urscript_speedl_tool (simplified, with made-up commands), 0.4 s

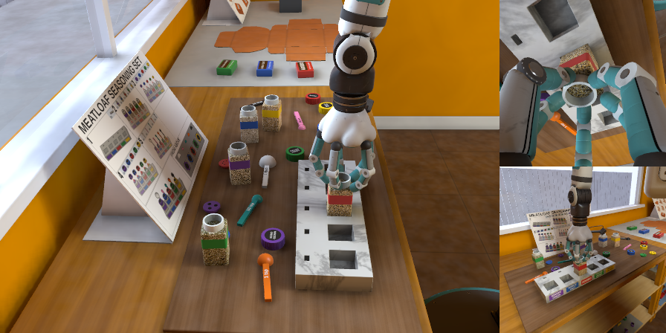R 156 537 803, -3 100 -4, 6 -4 -100, 36, tips 0 -26 146, 21 -6 144, 17 24 147, -12 19 145, -26 -9 147. Base. Camera 660, -2 53 85, 100 4 0

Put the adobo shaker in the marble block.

speedl(in_tool([0.002, 0.000, 0.021, 0.00, 0.00, 0.00]), a=5)
rq_move(221)
set_thumb([0.000, -0.039, 0.024])
set_index([0.047, -0.006, 0.033])
set_middle([0.036, 0.054, 0.047])
set_ring([-0.029, 0.040, 0.037])
set_little([-0.058, -0.022, 0.045])
set_base([0.000, 0.000, 0.000])
